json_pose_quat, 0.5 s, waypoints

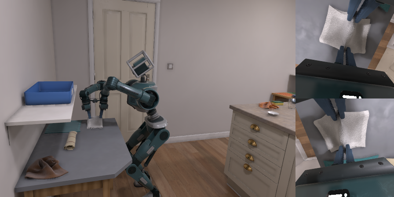R 482 -44 835, -18 2 -98, 0 100 2, 9. L 391 -40 835, 19 0 -98, -1 -100 0, 8. Base. Camera 567 1673 1426, -32 -92 -24, -95 32 4
{"right": {"position": [0.482, -0.044, 0.835], "rotation": [0.093, 0.001, -0.996, -0.008], "gripper": 0.009}, "left": {"position": [0.391, -0.040, 0.835], "rotation": [0.000, 0.995, -0.003, 0.096], "gripper": 0.008}, "base": [0.000, 0.000, 0.000]}

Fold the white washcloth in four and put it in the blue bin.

{"right": {"position": [0.456, -0.045, 0.878], "rotation": [0.093, -0.062, -0.994, -0.014], "gripper": 0.007}, "left": {"position": [0.366, -0.030, 0.877], "rotation": [0.005, 0.993, -0.066, 0.093], "gripper": 0.005}}
